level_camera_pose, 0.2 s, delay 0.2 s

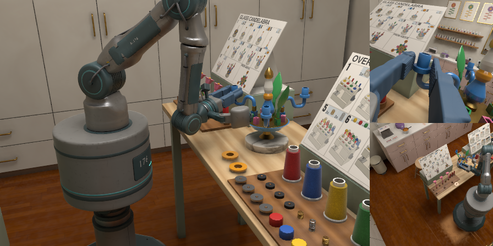R 173 397 1316, 76 -17 63, 64 0 -77, 33. Base. Camera 1330, -2 36 93, 100 5 0
R543599579576483563564500423033 B500500500

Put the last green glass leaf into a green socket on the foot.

R542599578576483563564500423046
